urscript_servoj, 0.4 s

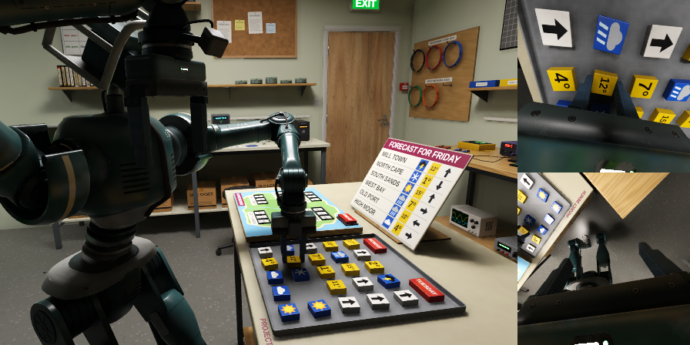R joints 153 45 -119 104 -46 100 -128, 358 -213 366, 0 0 -100, 0 -100 0, 110. L joints 100 45 -117 115 -92 68 4, 402 184 24, 1 0 -100, 90 44 0, 35. Torso joints 393. Base. Camera 648 -583 433, -40 89 -22, 92 40 -2
servoj([2.6617, 0.7839, -2.0684, 1.8165, -0.7958, 1.7390, -2.2366]) # right
rq_move(0) # right
servoj([1.7525, 0.7906, -2.0500, 2.0079, -1.6061, 1.1955, 0.0752]) # left
rq_move(173) # left
set_torso([0.393])
set_base([0.000, 0.000, 0.0000])

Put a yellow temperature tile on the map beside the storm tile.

servoj([2.6616, 0.7849, -2.0687, 1.8185, -0.7964, 1.7379, -2.2359]) # right
servoj([1.7716, 0.7932, -2.0488, 2.0142, -1.5895, 1.2043, 0.0726]) # left
rq_move(193) # left
